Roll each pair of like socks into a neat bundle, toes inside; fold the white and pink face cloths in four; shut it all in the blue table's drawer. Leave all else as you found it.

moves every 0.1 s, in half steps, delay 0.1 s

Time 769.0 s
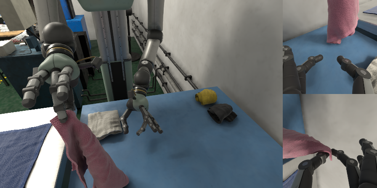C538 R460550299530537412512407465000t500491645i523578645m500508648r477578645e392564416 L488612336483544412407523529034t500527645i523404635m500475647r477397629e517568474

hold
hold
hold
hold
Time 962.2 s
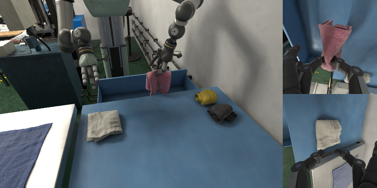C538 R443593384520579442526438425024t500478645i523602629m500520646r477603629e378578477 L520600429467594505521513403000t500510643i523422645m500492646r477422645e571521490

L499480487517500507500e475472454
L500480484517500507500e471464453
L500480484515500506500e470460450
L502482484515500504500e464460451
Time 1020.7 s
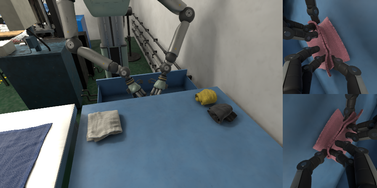C538 R495667439546582466565443450002t500486647i523521647m500506648r477521647e390579479 L520667442470582451542558570000t500506644i523467646m500488649r477468646e570546512

hold
hold
R498504501 L499504502
R497508503e507496496 L498508506
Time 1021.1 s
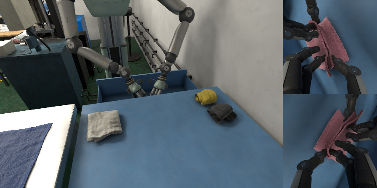C538 R495667439546582465565443450002t500486647i523521647m500506648r477521647e390579479 L520668442471582451542558570000t500506644i523467646m500488649r477468646e570547512

R498510506 L500510508
R497508503 L500510506
R496510507 L498510506
R496510505 L498508506
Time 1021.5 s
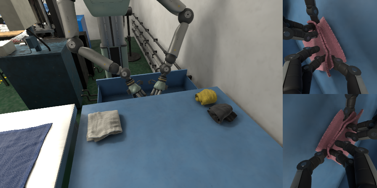C538 R495670440546582465565443450002t500486647i523521647m500506648r477521647e391579479 L520670443470582451542558570000t500506644i523467646m500488649r477468646e569548512

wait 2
R498498501
hold
Rt500498498i500509500m500498497r500509500
Rm500506499
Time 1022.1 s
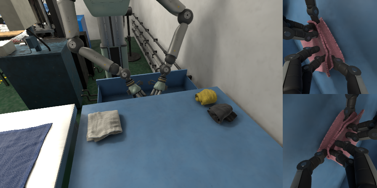C538 R495671440546582466565443450003t500486647i523522647m500506648r477522647e392579480 L520671444470582451542558570000t500506644i523467646m500488649r477468646e568549513

Ri500509500r500509500
Ri500506500m500506499r500506500
Rm500506499
Rm500506499
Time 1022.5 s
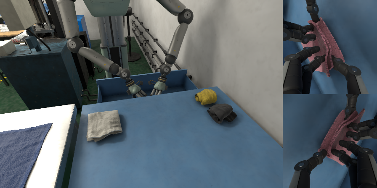C538 R495671440545582466565443450011t500484645i523532647m500513647r477532647e391579480 L520671444471582451542557570000t500506644i523467646m500488649r477468646e569549513

Rm500507499
Rm500508500
Rm500509500
Rm500510501
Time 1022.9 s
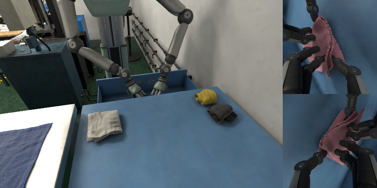C538 R495671440546582466565443450019t500484645i523532647m500521646r477532647e391579480 L520671444471582451542557570000t500506644i523467646m500488649r477468646e569548513

Rm500510500
Rm500509500
hold
Rm500503500 Lt500499499m500501498
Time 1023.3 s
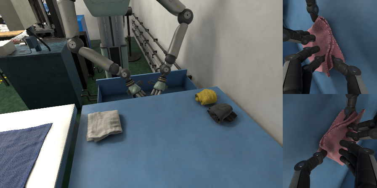C538 R495671440546582466565443450030t500484645i523532647m500532646r477532647e391579480 L520671444471582451542557570000t500506644i523467646m500488649r477468646e569549513

Lt500507501m500494499
Lm500494499
Lm500494499
Lm500494499
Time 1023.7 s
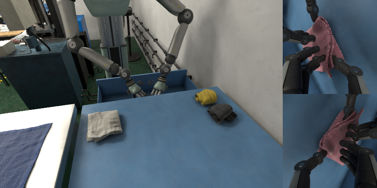C538 R495671440546582466565443450031t500484645i523532647m500533646r477532647e391579480 L520671444471582451542557570012t500511644i523467646m500482648r477468646e569549513

Lm500494498
Lm500493499
Lm500491500
Lm500490500
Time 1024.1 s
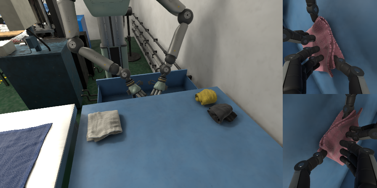C538 R495671440546582466565443450031t500484645i523532647m500533646r477532647e391579480 L520671444471582451542557570021t500513645i523467646m500475646r477468646e569549513

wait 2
Lm500498500
hold
R497498503 L499498504
R487494511 L504496516
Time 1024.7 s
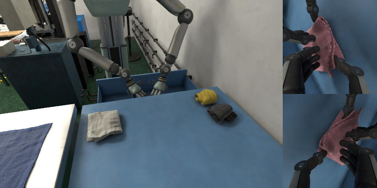C538 R495671440546582466565443450031t500484645i523532647m500533646r477532647e391579480 L520671444471582451542557570028t500513645i523467646m500468646r477468646e569548513

R474490518 L512492530
R468486520 L515488537
R469484523 L515486537
R471480521 L514482533
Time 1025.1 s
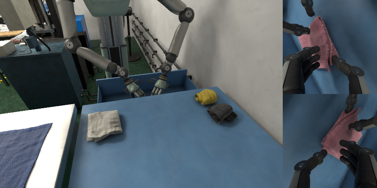C538 R490669444546582466565443450031t500484645i523532647m500533646r477532647e383580481 L523670450471582451542557570028t500513645i523467646m500468646r477468646e572546517

R472478519 L515476529
R475472516 L512472524
R478470511 L509468519
R482464505 L507464512
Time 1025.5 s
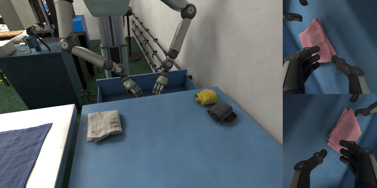C538 R485664447546582465565443450031t500484645i523532647m500533646r477532647e375580481 L526665455471582451542557570028t500513645i523467646m500468646r477468646e576541522

R487462503e476492489 L504460507
R489460501 L503458505
R489460501 L505458504
R489460503 L505458504e514470508
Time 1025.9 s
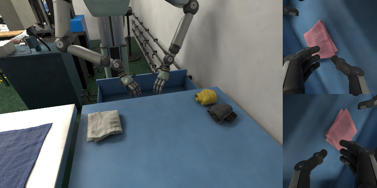C538 R482656448546582465565443450031t500484645i523532647m500533646r477532647e370578480 L528656457471582451542557570028t500513645i523467646m500468646r477468646e580534526

R489460501 L503458505
R489460501 L503460505
R489462501 L503462505
R493476502 L501474502
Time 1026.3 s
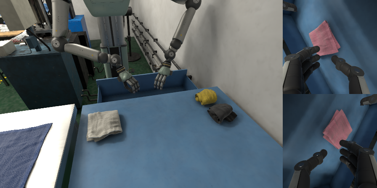C538 R480647448546582465565443450031t500484645i523532647m500533646r477532647e366577480 L529648458471582451542557570028t500513645i523467646m500468646r477468646e583528529

hold
hold
hold
hold
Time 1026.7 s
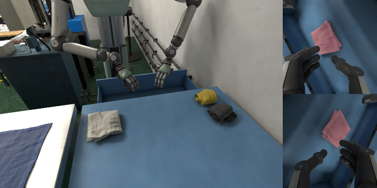C538 R480645448546582466565443450031t500484645i523532647m500533646r477532647e366577480 L529646458471582451542557570028t500513645i523467646m500468646r477468646e583527529

R498498501
R489484495499496504500 L486488498t500515500i500507500m500506500r500506500
R471462484495490509500 L467468491495500503500t500518500i500504500m500503500r500503500
R457444474494486515500 L452454485493500504500t500520500i500499500m500499500r500499500
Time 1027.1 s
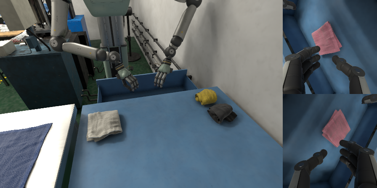C538 R477642446544583466569444454031t500484645i523532647m500533646r477532647e363576479 L526643457470581449542559569033t500521645i523471646m500471646r477471646e583527529

R455440473493486517500 L448452484493500502500
R457438474493486517500e486492492 L447450483495500503500
R457442476493486517500 L448452484495500505500
R457442474493486517500 L449452482493500504500
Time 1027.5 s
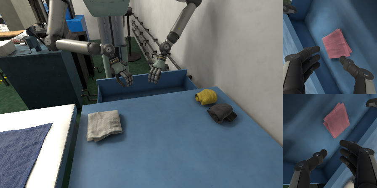C538 R468629440537586466580451464031t500484645i523532647m500533646r477532647e359574477 L515632453468578446540563567049t500534645i523467646m500468646r477468646e583526529

R459442474493486517500 L448450484493500504500
R458448472493482517500 L448456484493500504500
R460464470493478517500 L455470483493500504500e496506478
R463478467494476515500e521496475 L457482482493498502500
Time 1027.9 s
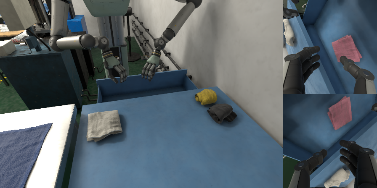C538 R459618434532588465589460479031t500484645i523532647m500533646r477532647e365578481 L505624449465574442538567563049t500534645i523467646m500468646r477468646e583527526

R466488464494472513500e497474449 L461490483493496502500
R467492462496470514500e480462436 L461496485493496502500
R468492464496470514500e474454435 L461496483493496504500
R468492464494470513500e471452440 L463496484493496504500
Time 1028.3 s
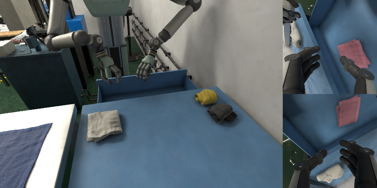C538 R452616426530590468595469500031t500484645i523532647m500533646r477532647e362570469 L497622445465570438534571561049t500534645i523467646m500468646r477468646e580532522

R466490464494470513500e472450445 L463496484493496502500
R468490464496470514500e474450451 L463496484493498502500
R468492464496470514500e475450456 L463494484493498502500
R467492462494468513500e474448458 L461494483493496504500
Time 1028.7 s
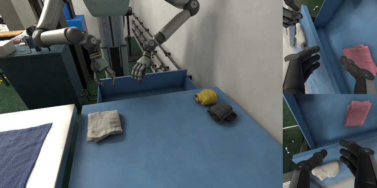C538 R445614418527592471595479523031t500484645i523532647m500533646r477532647e355560458 L489621441465566433532575558049t500534645i523467646m500468646r477468646e577538517

R468492464494470513500e477450463 L463496484493496504500
R470490465495470511500e480450466 L463496484493496502500
R468490464495470511500e481452470 L463496484493496502500
R468490464494470513500e485452471 L463496484493496502500
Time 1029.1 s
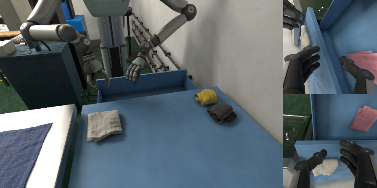C538 R438613410524593474589489545031t500484645i523532647m500533646r477532647e350549451 L481621436466562429528579555049t500534645i523467646m500468646r477468646e572544513

R468492464494470513500e489452472 L465496484493496502500
R468492464494470513500e490458476 L463496484493496504500
R468492464494470513500e495468482 L463496484493496504500
R470490465494470513500e497476487 L462494486493496502500
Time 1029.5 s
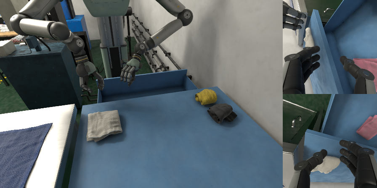C538 R431611401521595475577500564031t500484645i523532647m500533646r477532647e348540446 L473620432466557425524582552049t500534645i523467646m500468646r477468646e566550509

R468490464494470513500 L462496486493496502500
R468490464494470513500 L463496484493498504500
R468492464494470513500 L465496484493498504500
R468492464494470513500 L465494484493496502500
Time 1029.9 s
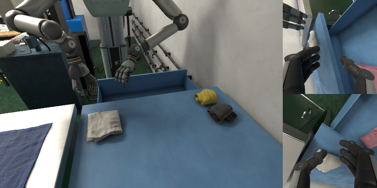C538 R424610393517595476560510579031t500484645i523532647m500533646r477532647e347536444 L465619428467553422521585548049t500534645i523467646m500468646r477468646e560556506

R468492464494470513500 L463496484493496502500
R468490464494470515500 L463496484493496502500
R470490465494470515500 L463496484493496504500
R478492475495476509500 L472496488
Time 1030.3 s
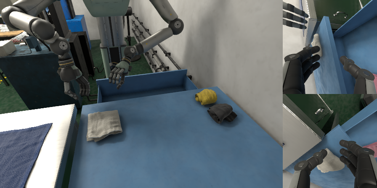C538 R417608385513596475539518590031t500484645i523532647m500533646r477532647e347531442 L457619424468548418518588545049t500534645i523467646m500468646r477468646e552562504

R489496489 L487496494498498501500
R498498499499498502500
hold
hold
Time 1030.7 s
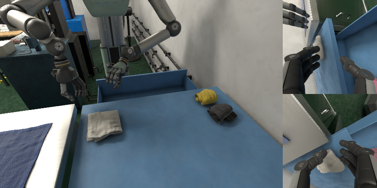C538 R416608383512596475534519592031t500484645i523532647m500533646r477532647e347531442 L455618423468547418517588544049t500534645i523467646m500468646r477468646e550563503

hold
L501500502
R503498503 L503500503
hold
hold
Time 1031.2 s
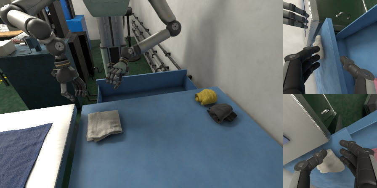C538 R416608383512596475534519592031t500484645i523532647m500533646r477532647e347531442 L456618423468547418517588544049t500534645i523467646m500468646r477468646e550563503

hold
B500504500
B500516500
B500531500
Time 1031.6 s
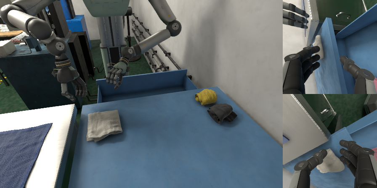C538 R417608383512596475534519592031t500484645i523532647m500533646r477532647e350531442 L456619423469547418517588544049t500534645i523467646m500468646r477468646e553563504

B500545500
B500553501
B500553501
B500547501
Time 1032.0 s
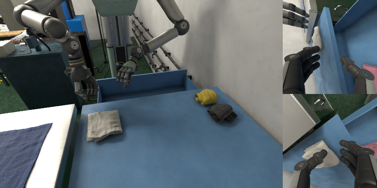C538 R438608388512596475534519592031t500484645i523532647m500533646r477532647e371531446 L477619427469547418517588544049t500534645i523467646m500468646r477468646e574563508

B500532500
R485502500 B500517500
hold
hold
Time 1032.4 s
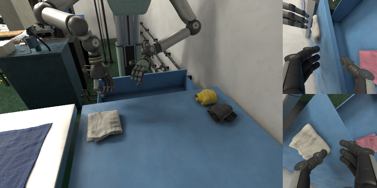C538 R450608390511596475534520592031t500484645i523532647m500533646r477532647e379531448 L489618430468547418516588544049t500534645i523467646m500468646r477468646e582563510

hold
hold
hold
hold
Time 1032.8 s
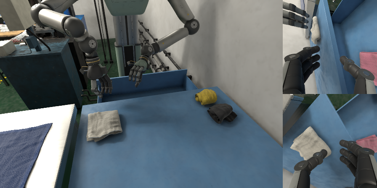C538 R448608390512596475534519592031t500484645i523532647m500533646r477532647e379531448 L488618429469547418517588544049t500534645i523467646m500468646r477468646e582563510

hold
hold
Rt500497500i500502500m500504500r500502500
Rt500485500i500510500m500510500r500510500
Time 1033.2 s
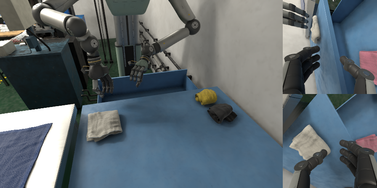C538 R449608390512596475534519592031t500484645i523532647m500533646r477532647e379531448 L488618430469547418517588544049t500534645i523467646m500468646r477468646e582563510

Rt500483501
Rt500483501
Rt500482500
Rt500485499
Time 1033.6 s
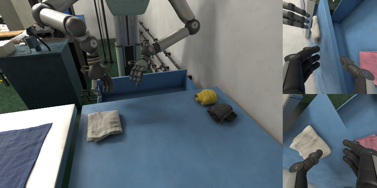C538 R449608390512596475534519592055t500469646i523541647m500542646r477541647e379531448 L488618430469547418517588544049t500534645i523467646m500468646r477468646e582563510

Rt500489499
hold
R501498502
hold
